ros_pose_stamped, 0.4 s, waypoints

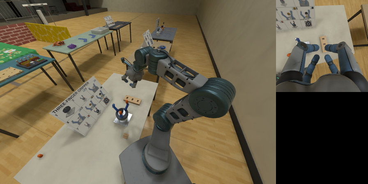R 491 -22 369, 49 13 -86, -10 -97 -20, 32, tips 0 -26 158, 25 0 157, 0 25 158, -25 0 158. Base. Head -24 47. Camera 14 131 781, 63 -28 -73, -40 -92 0
pose: {position: {x: 0.4914, y: -0.0218, z: 0.3689}, orientation: {x: -0.963, y: 0.075, z: -0.245, w: 0.086}}
gripper: {position: 0.0317}
thumb: {thumb_x: 0.0000, thumb_y: -0.0255, thumb_z: 0.1576}
index: {index_x: 0.0252, index_y: 0.0000, index_z: 0.1574}
middle: {middle_x: 0.0000, middle_y: 0.0252, middle_z: 0.1575}
ring: {ring_x: -0.0251, ring_y: 0.0000, ring_z: 0.1576}
base: {forward: 0.0000, left: 0.0000, turn_left: 0.000}
head: {pan: -0.412, tilt: 0.812}

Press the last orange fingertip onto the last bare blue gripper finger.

pose: {position: {x: 0.4912, y: -0.0211, z: 0.3691}, orientation: {x: -0.963, y: 0.075, z: -0.246, w: 0.086}}
gripper: {position: 0.0315}
thumb: {thumb_x: 0.0000, thumb_y: -0.0249, thumb_z: 0.1576}
index: {index_x: 0.0254, index_y: 0.0000, index_z: 0.1581}
middle: {middle_x: 0.0000, middle_y: 0.0250, middle_z: 0.1577}
ring: {ring_x: -0.0254, ring_y: 0.0000, ring_z: 0.1577}
base: {forward: 0.0136, left: 0.0009, turn_left: 0.134}
